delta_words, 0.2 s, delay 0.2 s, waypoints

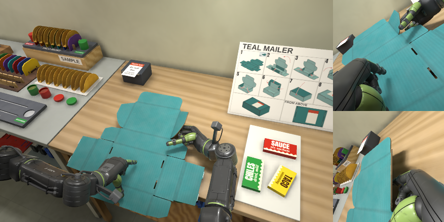R -26 680 574, -98 12 15, 18 29 94, 72, tips 15 -12 123, 15 106 124, 6 44 75, -10 40 66, -21 39 60. L -183 713 420, 22 96 19, -33 25 -91, 72, tips 16 12 123, 15 -106 124, 6 -44 75, -10 -40 67, -21 -39 60. Base. Camera 1580, -5 69 72, 100 7 0

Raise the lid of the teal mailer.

R left 2 up 1 away 1 tipaway 0 close 1t500500500i500500500m500500500r500500501l500500500 L left 10 up 6 near 2 tipnear 17 tipleft 4 close 1t499500500i500501500m500500500r500500501l500500500 B500500500
